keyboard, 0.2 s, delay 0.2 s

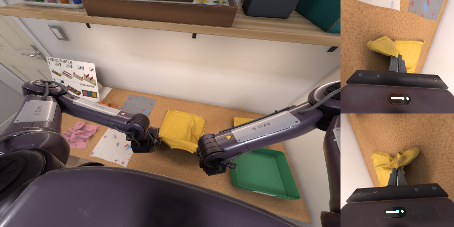R 170 579 197, 13 84 52, -21 54 -82, 3. L -76 584 266, 13 84 52, 21 -54 82, 2. Base. Camera 711, 0 81 59, 100 0 0

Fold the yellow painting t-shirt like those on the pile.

R> a4 f16 s15 k2 j1 x1 L> a4 f15 s15 k2 j1 x1
